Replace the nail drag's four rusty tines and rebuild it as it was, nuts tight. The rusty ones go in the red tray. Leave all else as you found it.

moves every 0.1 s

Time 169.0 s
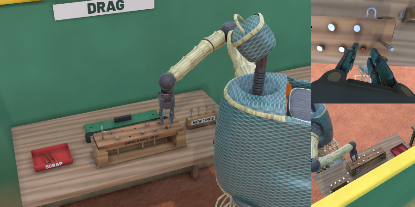C531 R512794705500600500599500512035e602697775

R500509499
R499518500
R499519500
R500515500
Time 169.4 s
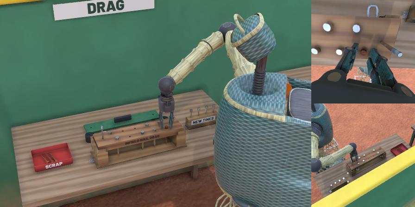C531 R512800705500600500599500512035e599698775

R500510499500501500500
R500505499
hold
R500500500
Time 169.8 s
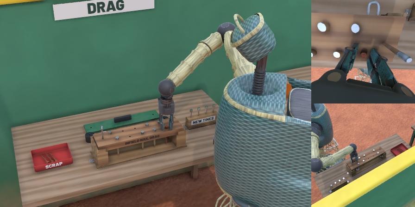C531 R512803705500600500599500511035e597698775

R500500500500500500464
hold
hold
hold
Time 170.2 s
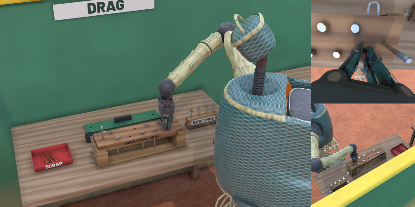C531 R512803705500600500599500511014e597698775

hold
hold
hold
hold
R500492499
